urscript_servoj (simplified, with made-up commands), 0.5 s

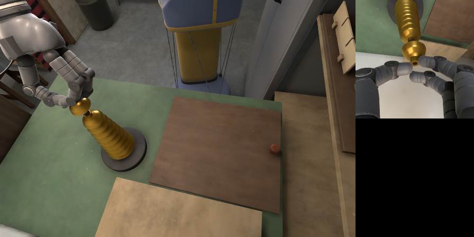R joints 143 54 -120 107 -72 16 58, 796 -366 1286, 44 12 -89, 4 99 16, 1, tips 0 -15 159, 15 15 161, -15 1 157. Torso joints 652. Base. Camera 1039 -103 1624, -47 -7 -88, 5 99 -10
servoj([2.4914, 0.9397, -2.0934, 1.8604, -1.2596, 0.2848, 1.0040])
rq_move(254)
set_thumb([0.000, -0.015, 0.159])
set_index([0.015, 0.015, 0.161])
set_middle([-0.015, 0.001, 0.157])
set_torso([0.652])
set_base([0.000, 0.000, 0.0000])

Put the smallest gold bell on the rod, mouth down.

servoj([2.4689, 0.9558, -2.1077, 1.8915, -1.2294, 0.2503, 1.0170])
rq_move(255)
set_thumb([0.000, -0.006, 0.154])
set_index([0.015, 0.003, 0.156])
set_middle([-0.015, 0.002, 0.157])
set_torso([0.653])
set_base([0.000, 0.000, 0.0001])
